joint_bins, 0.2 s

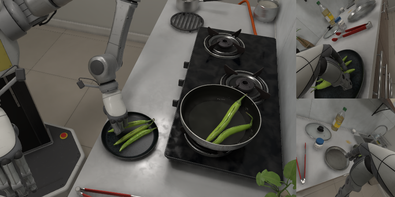R joints 104 31 -68 80 -110 88 -110, 647 79 279, 0 0 -100, 100 0 0, 104, tips 9 -10 133, 25 112 135, 7 113 135, -11 113 131. L joints -58 133 11 133 -9 -34 131, 476 357 28, 7 0 -100, -100 6 -7, 0, tips 18 -38 122, 19 -60 123, 7 -47 75, -11 -44 66. Torso joints 684. Camera 1048 176 835, -59 32 -74, 47 88 1

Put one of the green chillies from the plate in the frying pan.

128 128 128 128 128 128 128 255 128 128 128 128 128 128 128 128 128 128 128 128 178 124 98 139 158 138 110 1 128 127 128 128 128 128 128 128 127 128 127 126 128
